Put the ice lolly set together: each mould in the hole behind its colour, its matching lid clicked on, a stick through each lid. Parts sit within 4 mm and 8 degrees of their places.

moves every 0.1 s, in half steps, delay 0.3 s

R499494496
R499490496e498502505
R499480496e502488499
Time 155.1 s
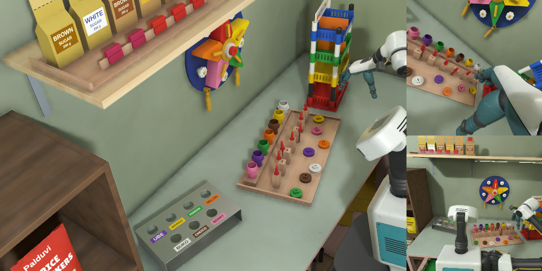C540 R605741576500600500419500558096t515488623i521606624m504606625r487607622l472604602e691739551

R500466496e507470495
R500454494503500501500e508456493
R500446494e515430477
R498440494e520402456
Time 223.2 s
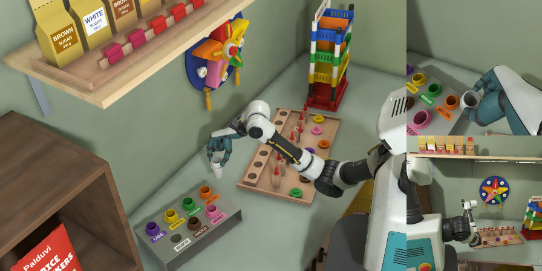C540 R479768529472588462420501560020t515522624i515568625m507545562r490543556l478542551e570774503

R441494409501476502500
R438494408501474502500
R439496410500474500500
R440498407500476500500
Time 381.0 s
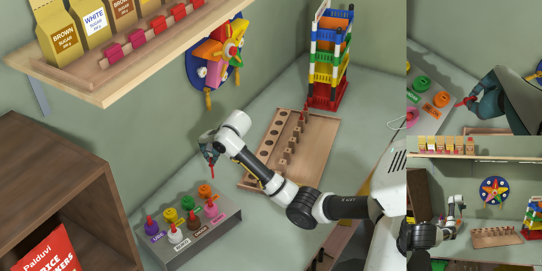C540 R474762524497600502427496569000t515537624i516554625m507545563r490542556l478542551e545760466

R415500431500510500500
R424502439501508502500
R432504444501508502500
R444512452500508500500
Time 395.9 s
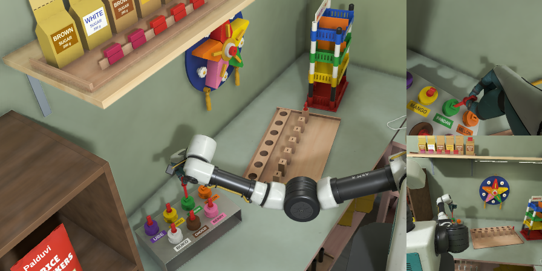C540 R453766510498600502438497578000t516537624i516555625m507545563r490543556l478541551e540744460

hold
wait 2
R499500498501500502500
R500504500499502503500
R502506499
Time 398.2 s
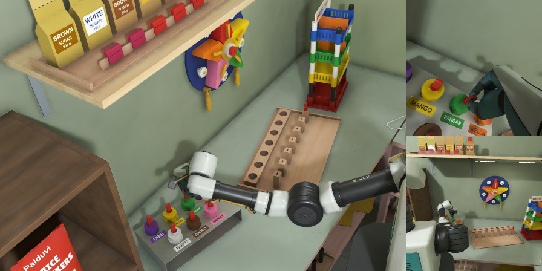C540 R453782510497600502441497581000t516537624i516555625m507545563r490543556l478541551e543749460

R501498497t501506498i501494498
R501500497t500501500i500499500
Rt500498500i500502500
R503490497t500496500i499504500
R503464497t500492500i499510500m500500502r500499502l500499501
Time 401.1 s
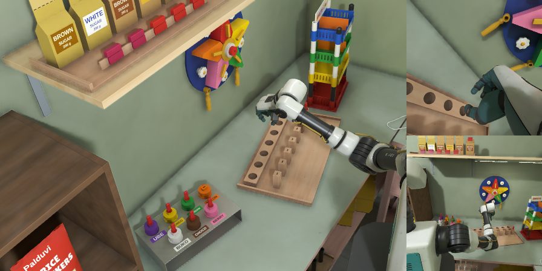C540 R532775588509597523417494556013t515527624i515566626m506543574r490540566l479539559e601761515

R578506573507490495500
R578506571505490496500
R577506570505490496500
R574508567507492495500
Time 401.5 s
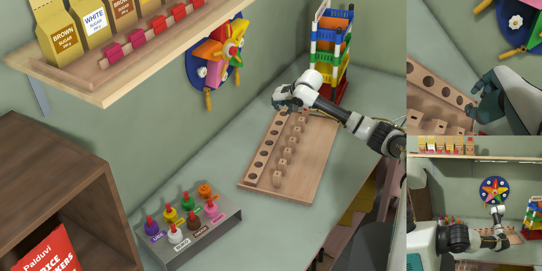C540 R548776604510595529413494550013t515527624i515566626m506543574r490540566l479539559e616752522

R569510564507492495500
R559516555505492496500
R548520544505494496500
R527514522
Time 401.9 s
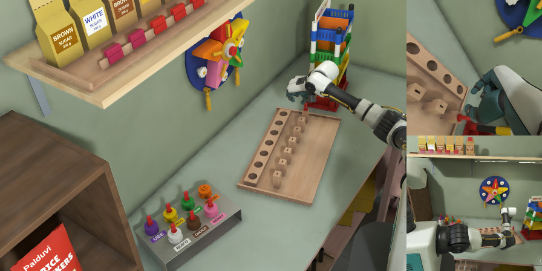C540 R564779620511594533410495544013t515527624i515566626m506543574r490540566l479539559e621744526

R508502504502498499500
hold
R502494493
hold
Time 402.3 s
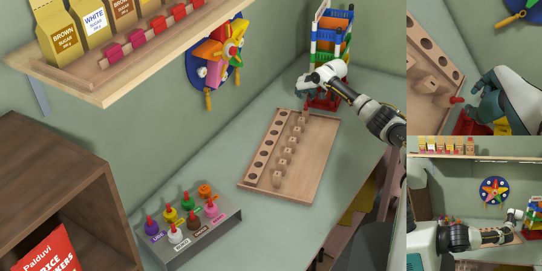C540 R572783629512593535408496540013t515527624i515566626m506543574r490540566l479539559e616741528

hold
hold
hold
R502494493
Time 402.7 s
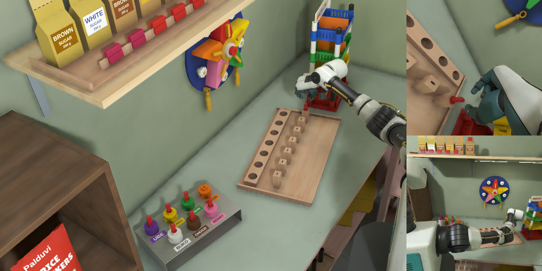C540 R572783629512593536408496540013t515527624i515566626m506543574r490540566l479539559e616741528

hold
R502494493
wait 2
R502520495t500504501i500495500
R502542495
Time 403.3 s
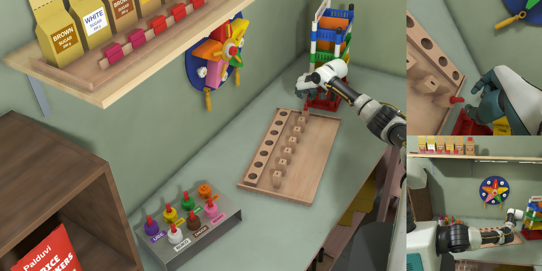C540 R572782628511593536408496540013t515527624i515566626m506543574r490540566l479539559e617741528

R500544496t500504500i500494500
R500526496502500499500t500506500i501494500
R500512494t500506500i501494500
Rt500505500i501494500
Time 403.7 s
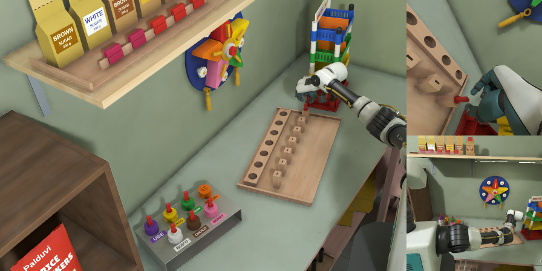C540 R572787628512593535408496540009t515530625i515563626m506543574r490540566l479539559e616743527

Rt500506500i500494500
R502494495t500503499i500497499
Rt501508497i501493497m500500498r500500499l500500499
Rt501512495i502488494m500500497r500500497l500500497
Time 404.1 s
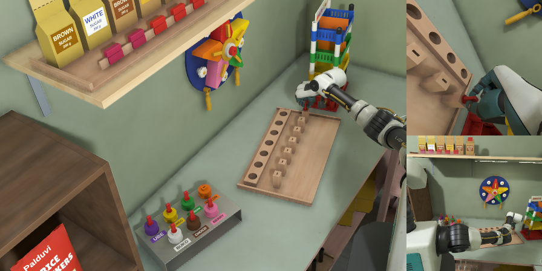C540 R572792628512593536408496540000t515535625i516557626m506544574r490540566l479539559e614744527

Rt502515495i502489495m500500497l501500497
R502488495t501517495i502488495m500500497r500500497
R502460495t502516495i503486495m500500497r500500497l501501497
R502426493i503485495m500500497
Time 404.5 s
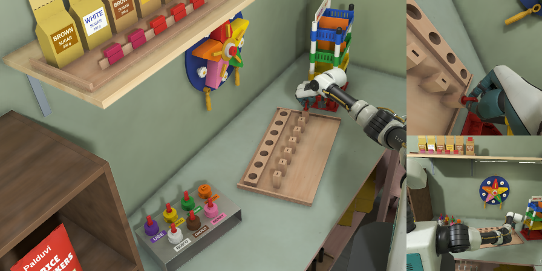C540 R572792628512593536408496540000t515536625i516554626m506544573r490540565l479539558e614744527

R502398493m500500497r500500497l500500498
R498390490500502500500i501484494m500500497r500500497l500500498
R476406470500506500500
R452430445500508500500m500500497r500501497l500501498
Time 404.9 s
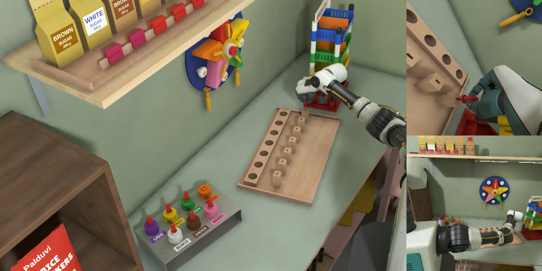C540 R572784628512592536408496540000t515538624i518555626m506544569r490540561l479540555e617742528

R435458428500508500500
R429472424498510501500
R426482421498510501500m500501498r500501499l500501499
R426484421500510500500
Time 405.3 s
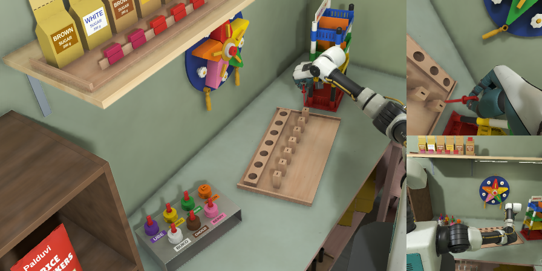C540 R567766623513592536410496543000t514538624i516555626m506544566r490540558l479540552e622739529

R423486420500510500500
R424486422500510500500r499501499l500501500
R423488420500508500500
R426492421500508500500
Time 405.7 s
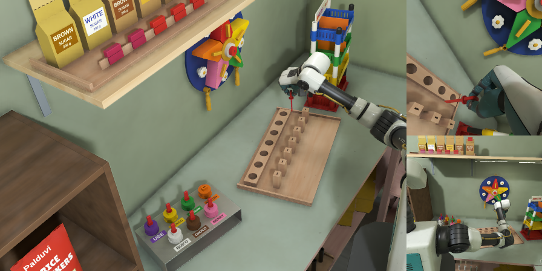C540 R552761607515592535413496549000t514538624i516555626m506545563r490542557l478541551e618746526

R426494421500510500500
R427494423500510500500
R424494422499510498500
R424494422499510498500
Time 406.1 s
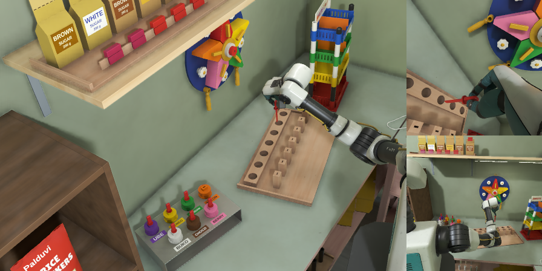C540 R536760590517593534416496555000t514538624i516555626m506545563r490542556l478542551e600756518

R424496422500510500500
R427496423500510500500
R428498422500508500500
R428498422500508500500
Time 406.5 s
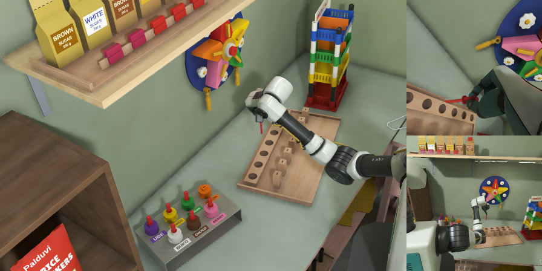C540 R519759574520593532421496561000t514538624i516555626m506545563r490542556l478542551e578761505

R427500423500510500500t503514496r500501500
R424500422500510500500
R424502422500510500500
R427504423500510500500
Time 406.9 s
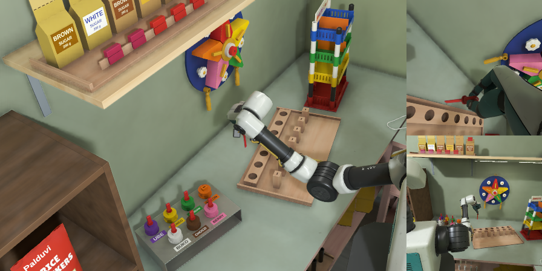C540 R503759558522593530425496566000t514538624i516555626m506545563r490542556l478542551e562761489

R427506423500508500500
R427506423500508500500
R432508427500508500500
R442510436501508502500
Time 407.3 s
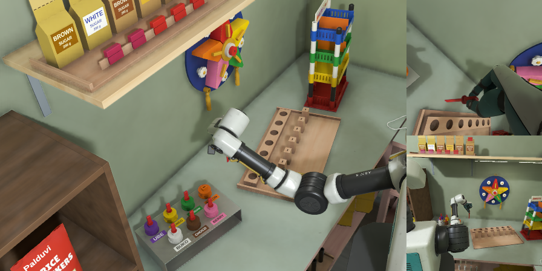C540 R487761541525593528431497572000t515538625i516555626m506545563r490543556l478542551e550755475

R453516449501506502500
R464518460501506502500
R480512475
hold
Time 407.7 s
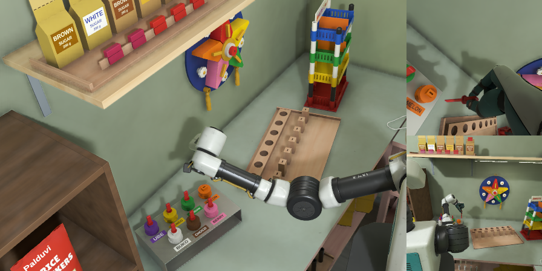C540 R472763526526593527435497576000t515538625i516555626m506545563r490543556l478542551e543748465

hold
hold
hold
hold
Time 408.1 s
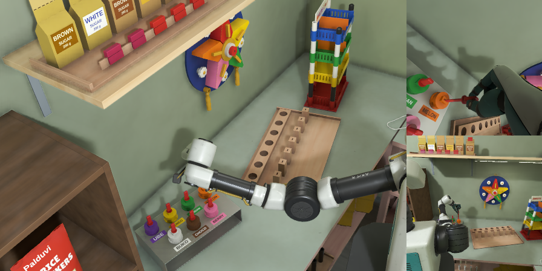C540 R467766521527593526437496578000t515538625i516555626m506545563r490543556l478542551e541745462

R500496500
hold
R502496499
hold
hold
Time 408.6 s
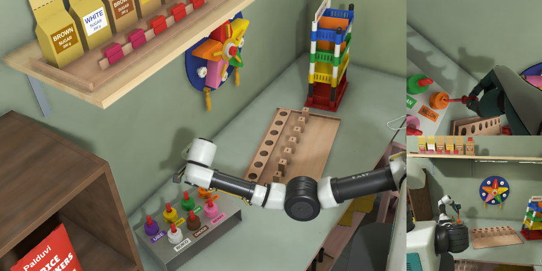C540 R467766521526593526437496578000t515538625i516555626m506545563r490543556l478542551e541745462

R501500497503504501500
R501504497503506503500
R500508496503504501500
R502508495
R503508497
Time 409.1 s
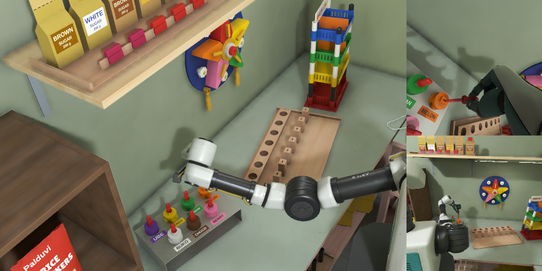C540 R467766522526593526438496578000t515538625i516555626m506545563r490543556l478542551e541745462

R501508497
R501506497
hold
hold
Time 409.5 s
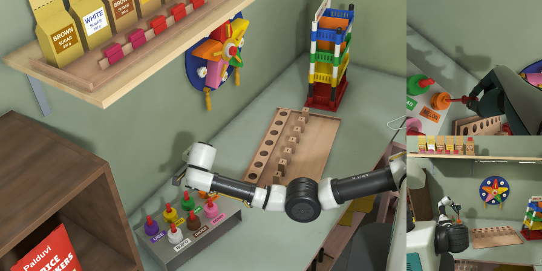C540 R467769521526593527439494579000t515538625i516555626m506545563r490543556l478542551e541746462

hold
R501524497501504502500
R501550497500506500500
R503554497
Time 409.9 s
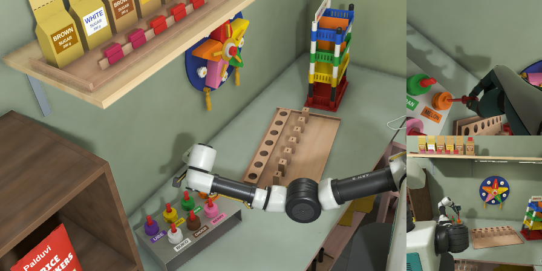C540 R467770522526593527439494579000t515538625i516555626m506545563r490543556l478542551e541746461

R501540497
R503526497
R503516497
R501504497
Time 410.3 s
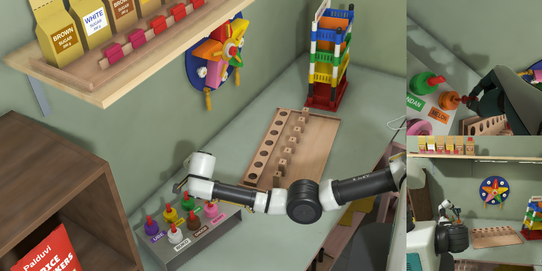C540 R467778521527593526441495581000t515537625i516555626m506545563r490543556l478542551e542748461

hold
hold
hold
R501498497t503511497i502488496
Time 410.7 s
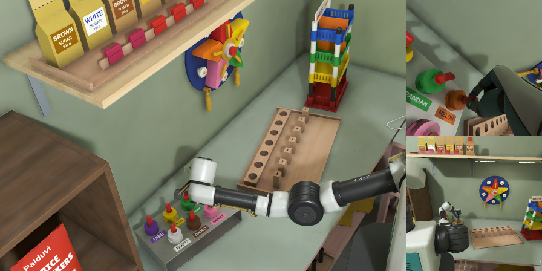C540 R467783521527593526441495581000t515538625i516555626m506545563r490543556l478542551e543750461

Rt501504499i501496499
Rt500499500i500501500
R501492497t500497500i500503500
R501464497t500495500i499505500
R501436497499500503500t500484499i498517498m500498503r500498503l501498503
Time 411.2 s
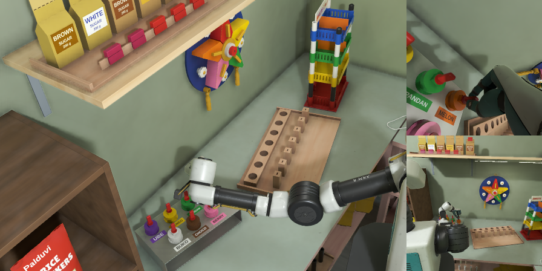C540 R467783521527593526441495581000t515537625i516555626m506545563r490543556l478542551e543749461

R507430495492498512500t500486499i499515499m500499507r500499503l500499503
R513440495481496518500t500491499i499510499m500499505r500498506l500499504
R515446494476494522500i500502500m500500503r500500504l500499502
R513446495475494524500m500500502r500500504l501498504
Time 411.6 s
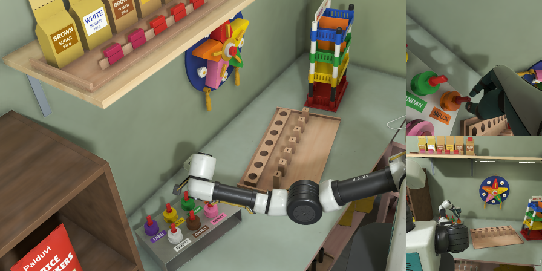C540 R467777522526593526441494581008t515530625i515562626m506544564r490543557l478542551e542748461

R514446493475494524500m500500502r500500502
R514450493476494522500t500501500m500500502r500500502l501499503
R509468495486496514500m500500502r500500502
Rm500500502l500500502
